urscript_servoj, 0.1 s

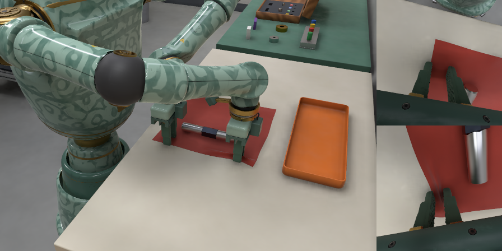R joints 101 12 -108 78 -111 87 -147, 539 -46 13, 0 0 -100, -11 99 0, 15. L joints 109 -4 -114 104 115 -76 133, 350 -64 13, 0 0 -100, -11 99 0, 25. Torso joints 277. Base. Camera 739 -704 591, -38 72 -59, 89 46 0
servoj([1.7637, 0.2144, -1.8825, 1.3534, -1.9306, 1.5203, -2.5669]) # right
rq_move(219) # right
servoj([1.9063, -0.0626, -1.9836, 1.8209, 2.0014, -1.3256, 2.3152]) # left
rq_move(197) # left
set_torso([0.277])
set_base([0.000, 0.000, 0.0000])

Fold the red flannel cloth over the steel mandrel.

servoj([1.7555, 0.2032, -1.8836, 1.3435, -1.9327, 1.5149, -2.5617]) # right
rq_move(238) # right
servoj([1.9031, -0.0499, -1.9913, 1.8351, 1.9880, -1.3194, 2.3169]) # left
rq_move(221) # left
set_base([0.000, 0.000, 0.0001])
